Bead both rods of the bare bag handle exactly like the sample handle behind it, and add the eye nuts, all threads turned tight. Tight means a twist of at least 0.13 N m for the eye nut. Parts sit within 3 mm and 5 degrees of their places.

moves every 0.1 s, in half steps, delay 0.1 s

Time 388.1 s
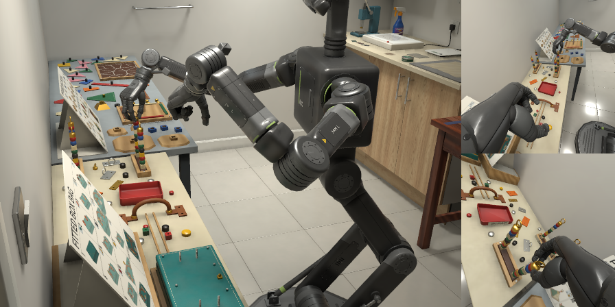C526 R416670695500600501425501433015t514533624i524562625m506563625r490540561l479540556e503650715 L480622560523592532584498446029t515484624i515422625m506456574r490459566l478461559e541625501

R504500498499618502500t503509497m500496498r500500497l500500498
R503500499499620502500t503510497i499493498m500495498l500501498
R501500498500618500500t503511497r500501497l500501498
R500498500500620500500l500501498
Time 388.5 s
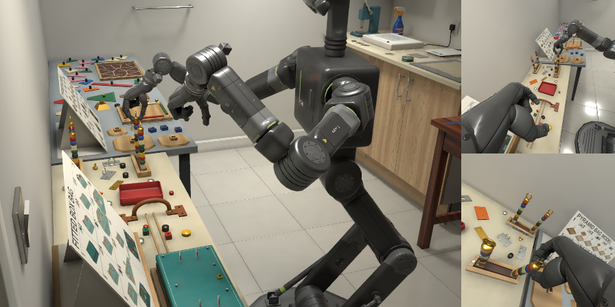C526 R416670695500600500400500496014t515533624i525562626m507563625r490540559l479540553e507658714 L480622560523592532584498446029t515484624i515422625m506456574r490459566l478461559e541626501

R500498500500620500500i498493498m499495498l500501498
R499498502500618500500r499501499
R501498503501618498500
R501498503501620498500
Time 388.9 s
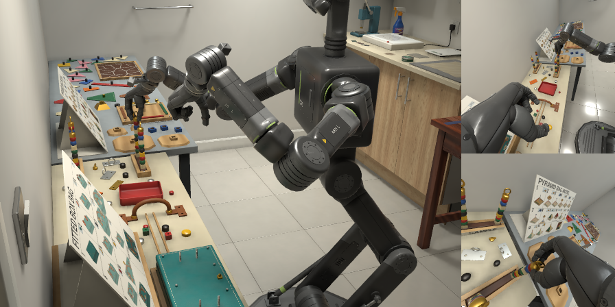C526 R416670695500600499428500570014t515532624i524561626m506562625r490541557l478542551e502658702 L480622560523592532584498446029t515484624i515422625m506456574r490459566l478461559e541626501

R502498501503618499500t502512496r500502499
R502498501502608501500
R501498503502592501500
R502498504500562500500
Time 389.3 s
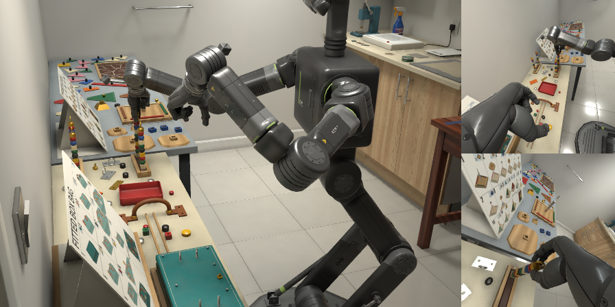C526 R416670695500600500497500600014t514533624i524561626m506562625r490543556l478542551e492646685 L480622560523592532584498446029t515484624i515422625m506456574r490459566l478461559e541625501

R503498502500530500500
hold
hold
hold
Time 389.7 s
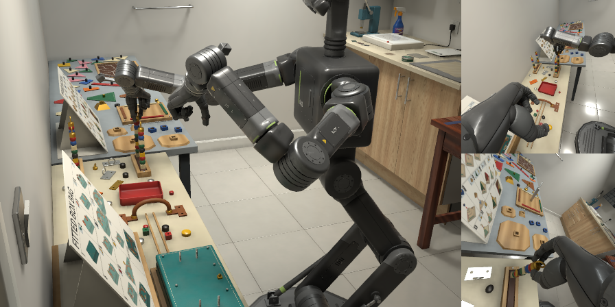C526 R416670695500600500517500599014t514533624i524561626m506562625r490543556l478542551e489636679 L480622560523592532584498446029t515484624i515422625m506456574r490459566l478461559e542625501

Rt502509498i499495499m500497499
R502498504500498500500t501503499i500498499m500499499
Rt500499500i500501500m500501500
R503498502500494500500t500499500m500501500
R502498501500478500500t500499500i500502500m500502500
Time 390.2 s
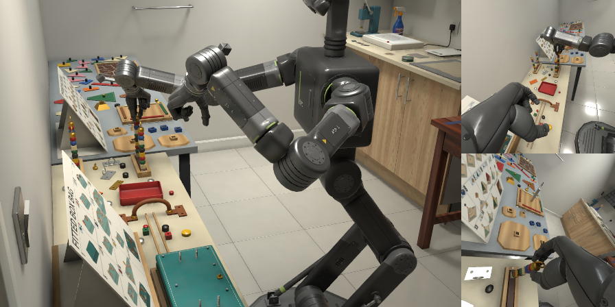C526 R416670695500600500516500599017t514531624i524562626m506563625r490543556l478542551e489637680 L480622560523592532584498446029t515484624i515422625m506456574r490459566l478461559e542625501

R503498502500456500500t500498500i500503500m500503500
R503500502500428500500t500495500i500506500m500505500r500499501l500499501
R503498502500404500500t501495500i500505500m500503500r500499502l500500503
R503498502500392500500t501497500i499502500r500498506l500499503e546570580
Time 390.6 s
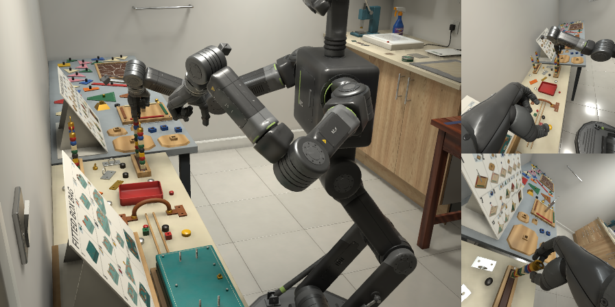C526 R416670695500600500471500596026t514527624i524568626m506568625r490542557l478541552e495651688 L480622560523592532584498446029t515484624i515422625m506456574r490459566l478461559e542625501

R503498502500390500500r500499504l501498506
R503498502498390499500r500499507
R503498502498388499500r500499505l500500503
R501496503497388501500r500499503l500500502
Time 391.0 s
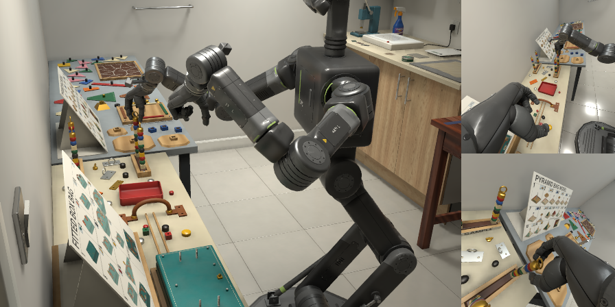C526 R416670695501600500419500559027t515526624i523568626m506568625r490541563l479539558e501658700 L480622560523592532584498446029t515484624i515422625m506456574r490459566l478461559e542625501

R501498503499390502500r500500502
R501496503497390501500r500500501
R501498503498388499500
R501496503497388501500
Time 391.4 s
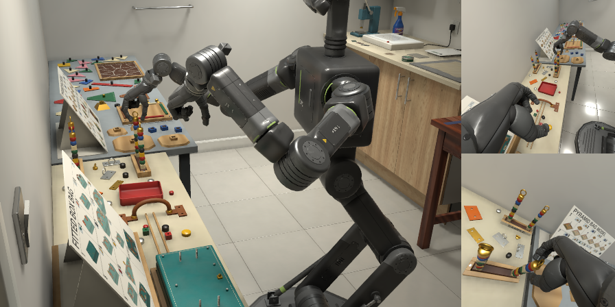C526 R416670695501600501403501478027t515526624i523568626m506568625r490540566l478539559e506657714 L480622560523592532584498446029t515484624i515422625m506456574r490459566l478461559e542625501

R499496502497394501500
R500494500497412501500
R500496500497430501500
R503498499500438500500
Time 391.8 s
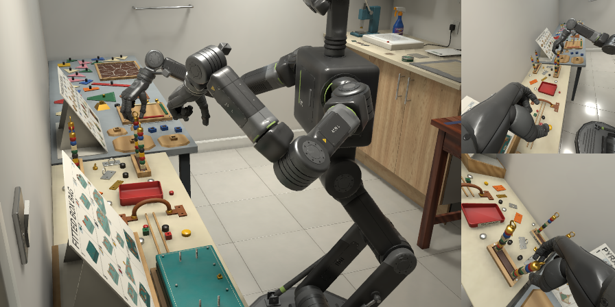C526 R416670695500600500430500429027t515526624i523568626m506568625r490540566l478539559e503650715 L480622560523592532584498446029t515484624i515422625m506456574r490459566l478461559e542625501

R502496501500440500500
R503496499500458500500
hold
hold
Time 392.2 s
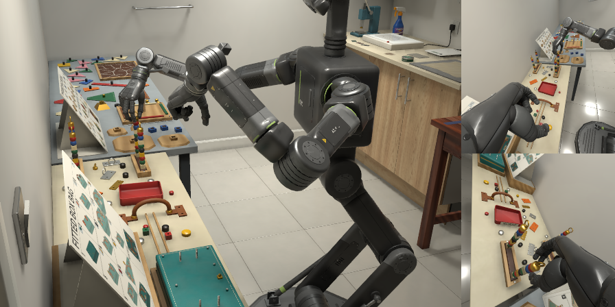C526 R416670695500600500457500410027t515526624i523568626m506568625r490540566l478539559e497641712 L480622560523592532584498446029t515484624i515422625m506456574r490459566l478461559e542625501

hold
Rt500502500i500496499m500498500
Rt500505500i500494499m500496500
R502498501500502500500i500494500m500496500
Rt500504500m501496500
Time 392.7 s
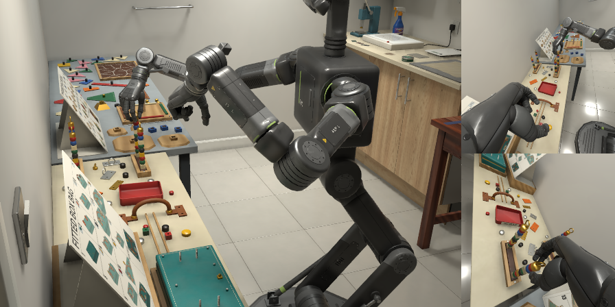C526 R416670695500600500457500410020t515529624i523563625m506565625r490540566l478539559e497640712 L480622560523592532584498446029t515484624i515422625m506456574r490459566l478461559e542625501

R502498501500502500500t500504500i500496500m500495500
R502498501500502500500t500504500i501500500m500495500
Rt500501499i500498499m500499499
R502498501500506500500t500505498i499496499m500498498r500500499
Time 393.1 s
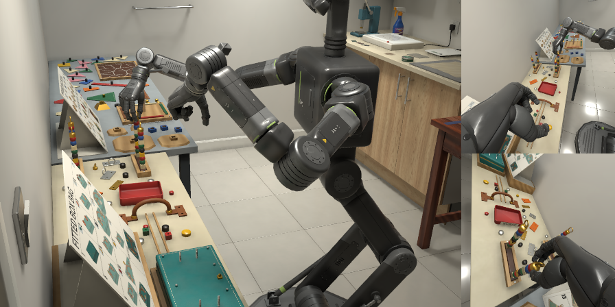C526 R416670695500600500456500410016t515531625i524562626m506562626r490540566l478539559e497641712 L480622560523592532584498446029t515484624i515422625m506456574r490459566l478461559e542625501

R502498501499524502500t501507498i499495499m500497498r500500497l501500497
R504498500499548502500
R503498502500578500500t501507498r500500497
R504498500501602498500m500496499r500500497l501500498
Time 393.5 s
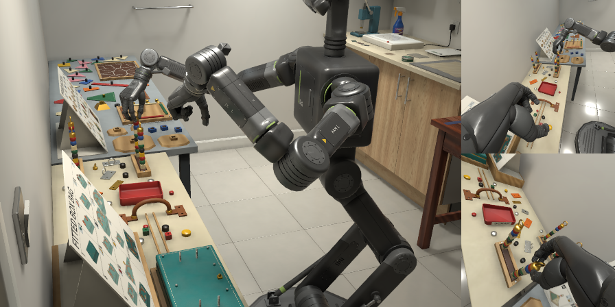C526 R416670695500600500438500422014t515532624i524561626m506563625r490540563l479539557e500646714 L480622560523592532584498446029t515484624i515422625m506456574r490459566l478461559e542625501

R503498499500614500500t501508498l500501498
R503498499500618500500i499495498m500495498r500500497l500500498
R501498498500618500500t502510497i499494498r500500497l500500498
R501498498500620500500l500501498
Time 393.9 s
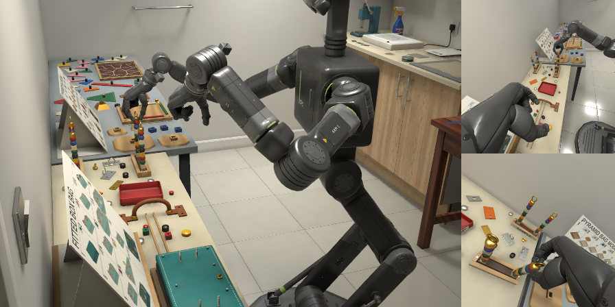C526 R416670695501600500401501487014t515532624i524560625m506562625r490540560l479540554e507657715 L480622560523592532584498446029t515484624i515422625m506456574r490459566l478461559e542625501

R501498498502618501500r500501498l500501498
R500498500502620501500
R500498500500618500500
R500498500500618500500r499501499l500501499
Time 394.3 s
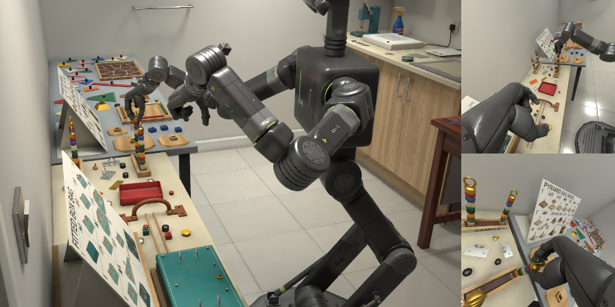C526 R416670695500600500422500562013t515532624i524560625m506562625r491541558l479541552e503659705 L480622560523592532584498446029t515484624i515422625m506456574r490459566l478461559e541625501

R502498501501618498500
R502496501501616498500
R502496501501600498500r500501499
R502496501500580500500
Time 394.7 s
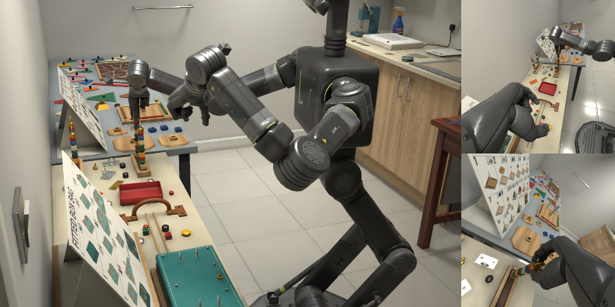C526 R415670695500600500496500600013t515532624i524560625m506562625r490542557l478542551e491644684 L480622560523592532584498446029t515484624i515422625m506456574r490459566l478461559e542625501

R503498502500546500500
R503498502500518500500
hold
hold
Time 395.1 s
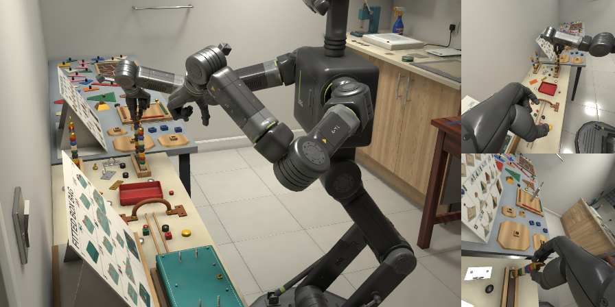C526 R416670695500600500517500599013t515533624i524560625m506562625r490542556l478542551e489636680 L480622560523592532584498446029t515484624i515422625m506456574r490459566l478461559e542625501

hold
Rt502505499i499497499m500498499
R503496502500498500500t500499500i500499500m500499500
Ri500501500m500501500
R503498502500494500500t500499500i500502500m500502500
R502498501500478500500t500498500i500503500m500503500
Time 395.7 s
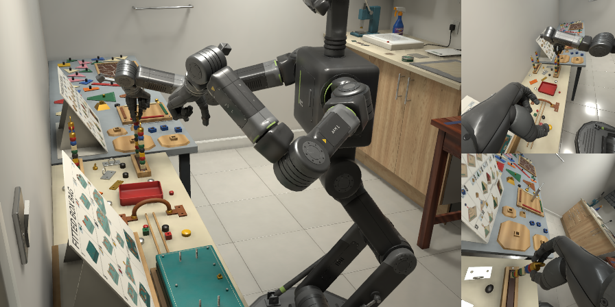C526 R416670695500600500516500599016t514531624i524561625m506563625r490542556l478542551e489637680 L480622560523592532584498446029t515484624i515422625m506456574r490459566l478461559e542625501

R503498502500456500500t500497500i500503500m500503500
R503500502500426500500t500496500i500503500m500503500
R502498504500404500500i500504500r500499502l500499501
R503498502500392500500r500497503l500499504e545570582
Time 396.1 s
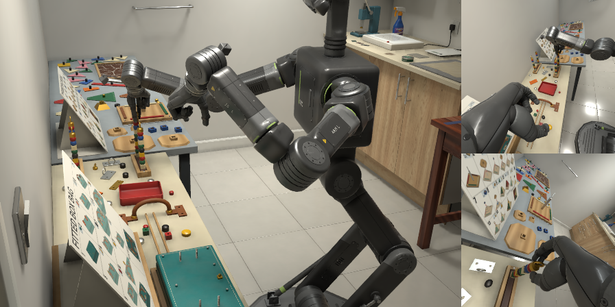C526 R415670695500600500488500599022t514528624i524564625m506567625r490542556l478542551e492646685 L480622560523592532584498446029t515484624i515422625m506456574r490459566l478461559e542625501

R503498502500390500500i499502500r500499506l500499503
R503498502498388499500l501499505
R503498502497388501500t501499500r500499503l500500503
R502496504497388501500r500500502l500500503
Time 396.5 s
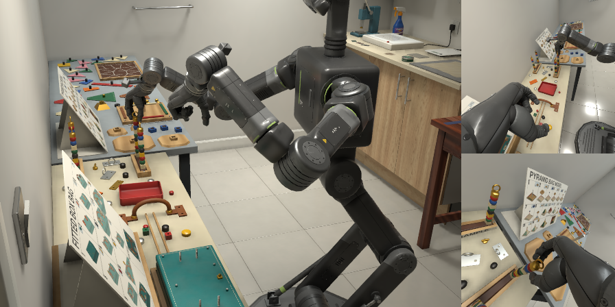C526 R416670695501600501424500565026t514526624i524567625m506568625r490540562l478540555e501658700 L480622560523592532584498446029t515484624i515422625m506456574r490459566l478461559e542625501

R501498503497390501500r500500502
R501496503497390501500r500500502
R502498501497390501500r500500502l501500501
R501496503497388501500
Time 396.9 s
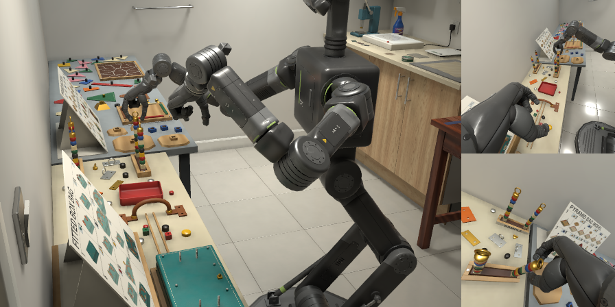C526 R416670695501600501401501486027t515526624i523567625m506568625r490540565l478540558e506657714 L480622560523592532584498446029t515484624i515422625m506456574r490459566l478461559e541625501

R499496502497392501500
R499496502497410501500l500499501
R502496501499428502500
R502496501500438500500
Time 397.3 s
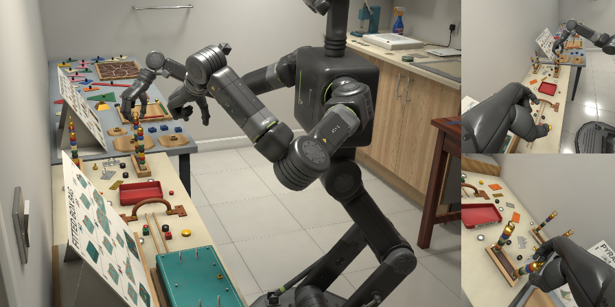C526 R416670695500600500432500427027t515526624i523567625m506568625r490540566l479540559e501648715 L480622560523592532584498446029t515484624i515422625m506456574r490459566l478461559e541625501

R503496499500442500500
R503496499500460500500
R503498499499482502500
hold
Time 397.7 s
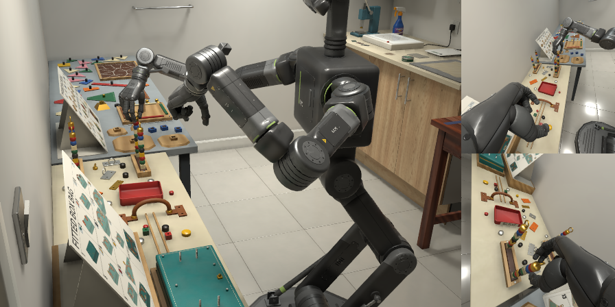C526 R416670695500600500459500409027t515526624i523567625m506568625r490540566l478539559e496640712 L480622560523592532584498446029t515484624i515422625m506456574r490459566l478461559e542625501

hold
Rt500502500i500497500m500498500
R502498501502502501500t500504500i500495500m500496500
Ri500495500m500496500
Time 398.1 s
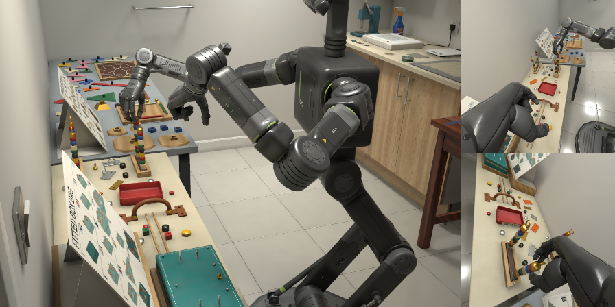C526 R416670695500600500459500409023t515527624i523565626m506566625r490540566l478539559e496640712 L480622560523592532584498446029t515484624i515422625m506456574r490459566l478461559e542625501

R502498501500502500500t500503500i500495500m500496500
Rt500503500i500499499m500496500
R503496502500504500500t500503500i500500499m500495500
Rt500501500m499500500
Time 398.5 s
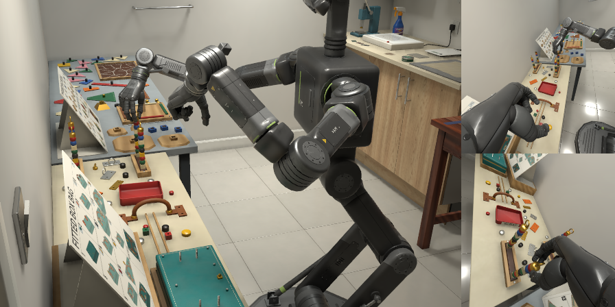C526 R416670695500600500458500409017t515530624i524563625m507562625r490540566l478539559e497640712 L480622560523592532584498446029t515484624i515422625m506456574r490459566l478461559e542625501

R503498502500506500500t500502499i500496500m500499499
R503500499500522500500t500507498i499494499m500497498r500500498l501500497
R503500499500544500500t500503499i499496499m500498499r500500497
R503498499500574500500t500504499m500498499
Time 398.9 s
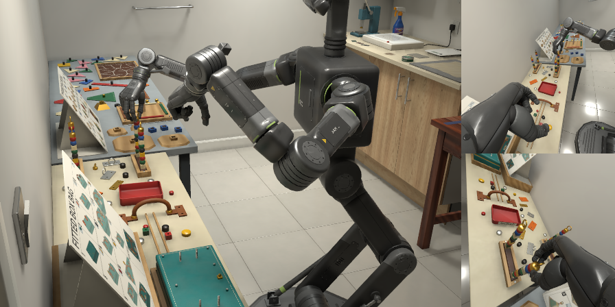C526 R416670695500600500449500414015t515531624i524561625m506561625r490540565l479539558e498642713 L480622560523592532584498446029t515484624i515422625m506456574r490459566l478461559e542625501

R503498502500596500500t502506499i500497499r500500497l500500498
R503498499500610500500m500497499r500500497l500500498
R503498499500612500500t502507498i499496499l500501498
R501500498500612500500t502508498i499495499m500496499r500500497l501501498
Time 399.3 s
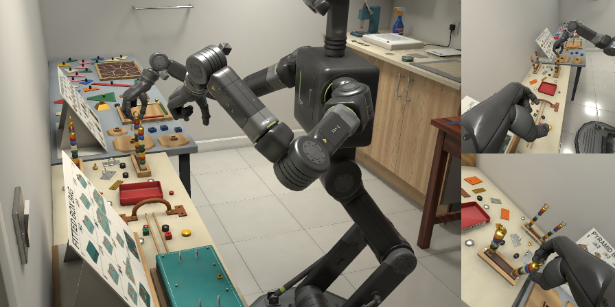C526 R416670695500600500404500471015t515531624i524561625m506561625r490540561l479540555e507656716 L480622560523592532584498446029t515484624i515422625m506456574r490459566l478461559e541625501

R501500498500612500500t502509497l501501498
R501498498500612500500r500501497l500501498
R501498498500612500500i499494498l500501498
R501498498500612500500m499496498
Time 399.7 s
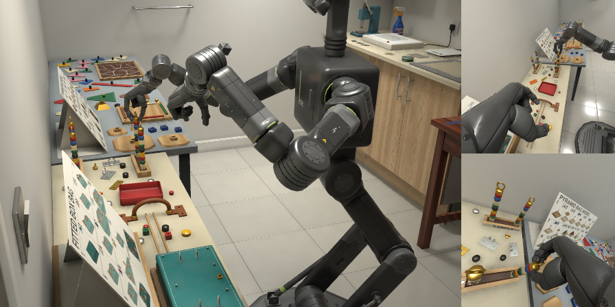C526 R416670695500600500407500536014t515532623i524561625m507561625r490540558l479541553e505659710 L480622560523592532584498446029t515484624i515422625m506456574r490459566l478461559e541625501

R501498498500610500500
R502498501501612498500t502509498i499495499r499501499l500501499
R502498501501608498500
R503498499501592498500
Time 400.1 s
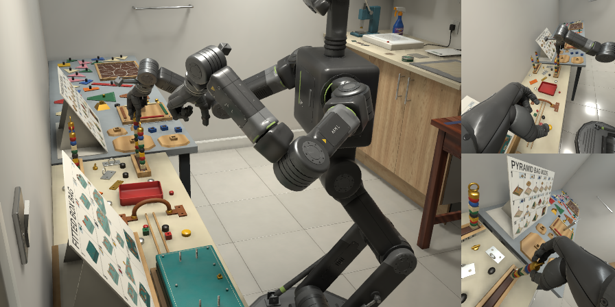C526 R416670695500600500465500594014t515531624i524561625m506561624r490541556l478542551e496652691 L480622560523592532584498446029t515484624i515422625m506456574r490459566l478461559e541625501

R503498499501572498500r500502499
R502498501500562500500
R502498501500558500500
R503498502500540500500
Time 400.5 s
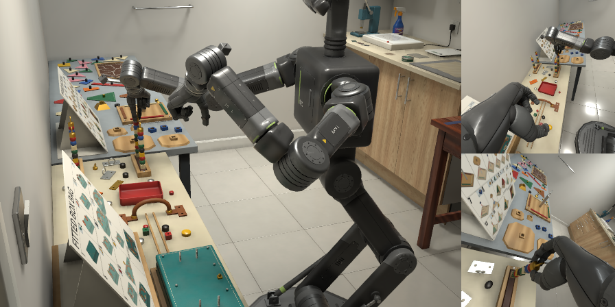C526 R415670695500600500511500599014t515531624i524561625m506561624r490543556l478542551e490639681 L480622560523592532584498446029t515484624i515422625m506456574r490459566l478461559e542625501

R503498502
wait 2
Rt502507498i499496498m500498499
Rt501502500i500498500m500499500
R502498501500498500500t500499500i500501500m500501500
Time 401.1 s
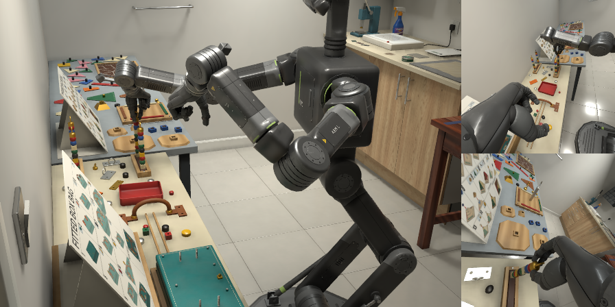C526 R416670695500600500518500598014t515531624i524561625m506561624r490543556l478542551e489636680 L480622560523592532584498446029t515484624i515422625m506456574r490459566l478461559e542625501

R503498502500494500500t500499500i500501500m500501500
R503498502500478500500t500498500i500502500m500502500
R503498502500458500500t500498500i500502500m500503500
R503498502500430500500t500496500i500504500m500504500
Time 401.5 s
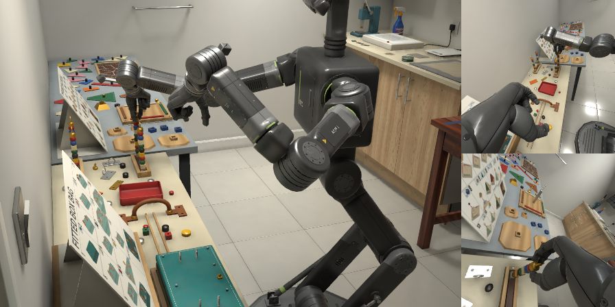C526 R416670695500600500509500600018t515529624i524563626m506563625r490543556l478542551e489638681 L480622560523592532584498446029t515484624i515422625m506456574r490459566l478461559e542625501

R502498504500410500500t500498500
R502498504500398500500i500504500m500502500r500499502l500499501e544568576
R503498502500394500500t500499500m500502500r500498504l500498504
R503498502498394499500l501497504
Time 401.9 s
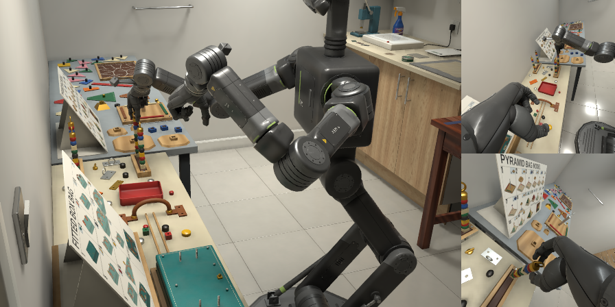C526 R416670695500600501450500587025t515527624i524568626m506566625r490542557l478542551e496653692 L480622560523592532584498446029t515484624i515422625m506456574r490459566l478461559e542625501

R502498501497396501500i499500500r500499506l501498505
R501496503497396501500l500500503
R502498501499396502500r500500504l500500503
R502498501500396500500
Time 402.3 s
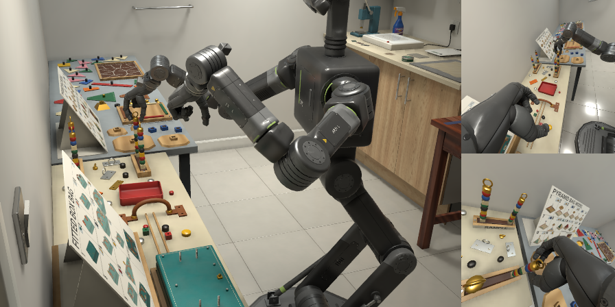C526 R416670695501600501405500532027t515526624i524568626m506568625r490541563l478539557e504659706 L480622560523592532584498446029t515484624i515422625m506456574r490459566l478461559e542625501

R502498501498396499500r500500502l500500502
R501496503497396501500m501501501r500500502l501500502
R501496503497396501500
R501496503497396501500
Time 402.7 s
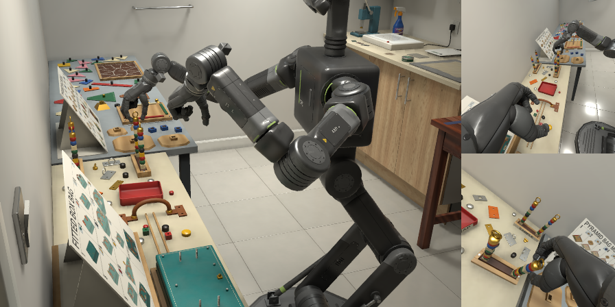C526 R416670695500600501407501463027t515526624i523568626m506568625r490541566l479539559e506656715 L480622560523592532584498446029t515484624i515422625m506456574r490459566l478461559e542625501

R501496503498398499500
R499496502497412501500
R501496498499428502500
R504496498499458502500
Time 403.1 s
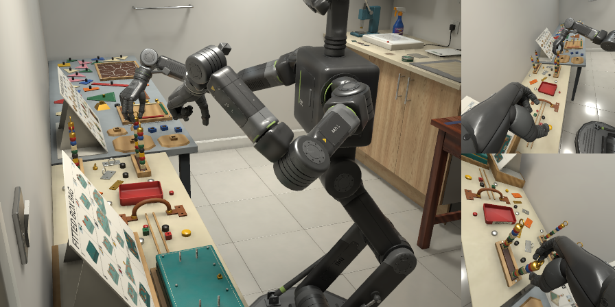C526 R416670695500600500453500412027t515526624i523568626m507569626r490541566l479539560e498642713 L480622560523592532584498446029t515484624i515422625m506456574r490459566l478461559e542625501

R504496500
R503498502
hold
hold
